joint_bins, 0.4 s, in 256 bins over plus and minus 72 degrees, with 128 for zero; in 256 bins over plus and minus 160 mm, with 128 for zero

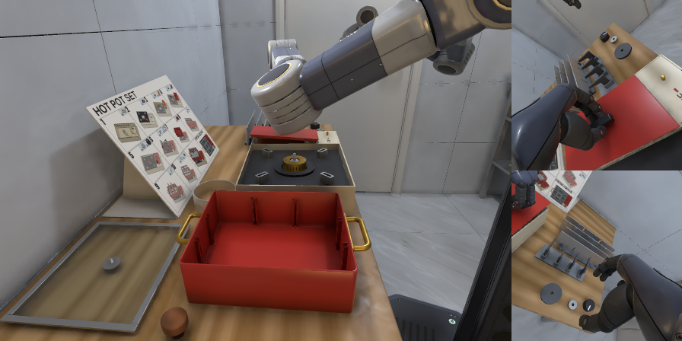R joints 90 60 -72 107 68 -77 -8, 440 -375 191, 0 0 -100, 97 26 0, 69, tips 15 5 124, 24 88 126, 6 88 125, -10 40 65, -21 39 59. L joints 11 63 -77 78 61 -62 -9, 493 -90 114, 5 9 -100, -34 94 7, 8, tips 15 -36 124, 24 -59 125, 6 -59 125, -10 -43 56, -22 -42 51. Torso joints 610. Base. Camera 161 735 399, 42 -80 -43, -89 -45 -5

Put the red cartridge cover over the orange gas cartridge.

128 128 128 128 128 128 128 182 128 128 128 128 128 128 128 128 128 128 128 128 128 128 128 130 126 128 129 127 132 127 0 128 128 128 128 128 128 128 128 128 128 128 128 128 128 128 128 128 128 128
